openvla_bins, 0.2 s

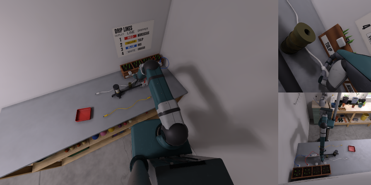R -22 -146 1109, 22 36 91, -58 -70 42, 1, tips 17 35 106, 19 58 107, 7 44 64. Base. Camera 1742, 0 -52 -85

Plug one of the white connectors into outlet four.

124 113 101 128 127 127 0 128 123 130 127 132 130 128 129 127 128 128 128
